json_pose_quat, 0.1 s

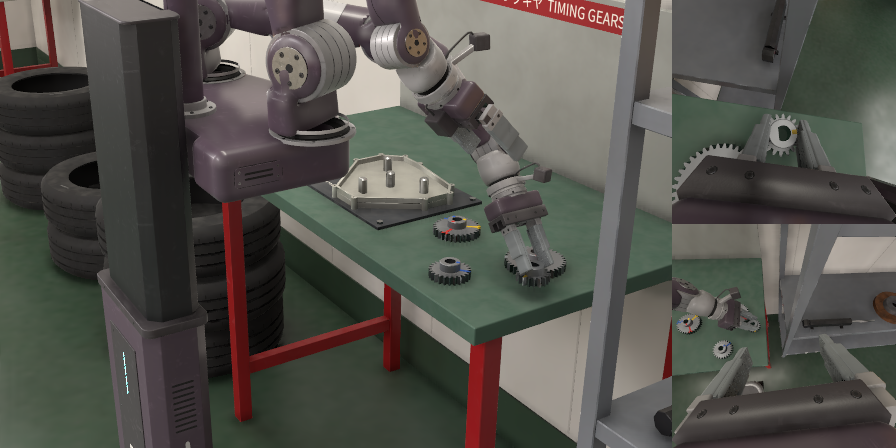R 277 -348 335, 67 -12 -73, 3 -98 18, 94. L 463 -259 61, -2 -64 -77, -100 2 1, 37. Base. Camera -604 -1395 797, 46 79 -40, 86 -51 -1
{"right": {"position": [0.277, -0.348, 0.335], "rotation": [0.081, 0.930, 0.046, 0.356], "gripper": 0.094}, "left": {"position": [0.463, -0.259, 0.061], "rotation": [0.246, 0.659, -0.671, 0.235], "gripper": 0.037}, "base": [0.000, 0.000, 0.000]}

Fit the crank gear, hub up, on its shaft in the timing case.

{"right": {"position": [0.277, -0.348, 0.336]}, "left": {"position": [0.465, -0.230, 0.092], "rotation": [0.211, 0.736, -0.592, 0.252], "gripper": 0.026}}
